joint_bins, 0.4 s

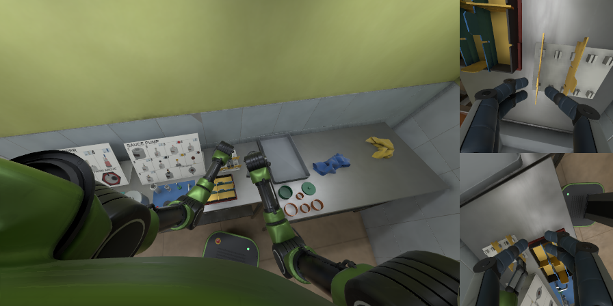R joints -31 3 106 -18 -73 -153, 492 -13 201, 0 0 -100, -100 -6 1, 26, tips 0 -22 145, 12 21 146, -12 21 146. L joints -11 11 79 -14 -58 -139, 578 123 90, -5 -19 -98, 92 39 -12, 26, tips 0 22 145, 12 -21 147, -12 -21 147. Torso joints 818. Base. Camera 102 16 970, 53 12 -84, 22 -98 0

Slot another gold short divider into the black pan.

128 128 128 128 128 128 52 128 128 128 128 128 128 128 128 128 128 129 125 129 129 126 50 128 127 128 128 130 128 128 130 128 128 128 128 128
